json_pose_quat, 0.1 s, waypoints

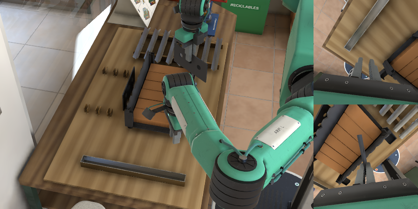R 463 -18 204, -3 1 -100, -54 -84 1, 4. L 428 304 148, 0 -1 -100, 55 -83 1, 18. Base. Camera 252 1129 1121, 19 -68 -71, -96 -29 2
{"right": {"position": [0.463, -0.018, 0.204], "rotation": [0.001, -0.960, 0.281, 0.018], "gripper": 0.004}, "left": {"position": [0.428, 0.304, 0.148], "rotation": [0.004, 0.957, 0.290, -0.002], "gripper": 0.018}, "base": [0.000, 0.000, 0.000]}

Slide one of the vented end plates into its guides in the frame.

{"right": {"position": [0.479, 0.034, 0.205], "rotation": [0.003, -0.979, 0.205, 0.020], "gripper": 0.000}, "left": {"position": [0.425, 0.347, 0.146], "rotation": [0.000, 0.978, 0.210, -0.001]}, "base": [0.000, 0.001, -0.001]}
